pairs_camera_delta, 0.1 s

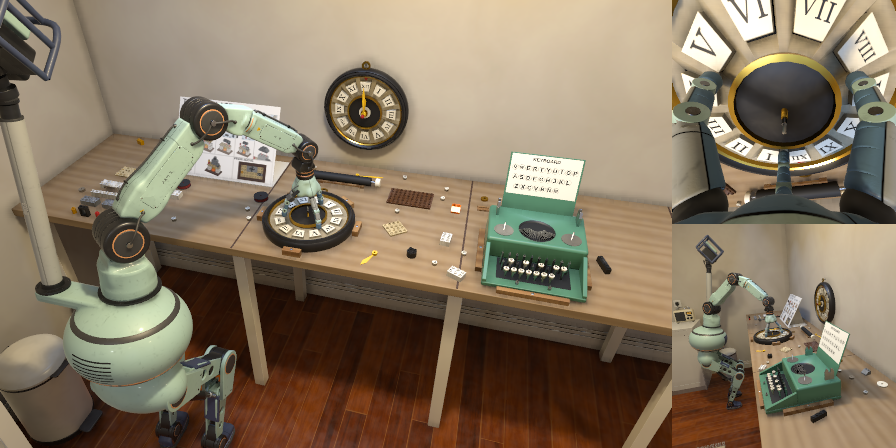R -96 -38 1768, 3 80 61, -48 -52 71, 142, tips 0 -80 147, 70 40 147, -70 40 146. Base. Camera 1858, -2 -80 -60

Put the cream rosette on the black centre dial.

position x=+0 y=-9 z=-6 thumb thumb_x=+0 thumb_y=+1 thumb_z=+0 index index_x=-1 index_y=+0 index_z=+0 middle middle_x=+0 middle_y=+0 middle_z=+0 | base forward=+0 left=+0 turn_left=+0.0
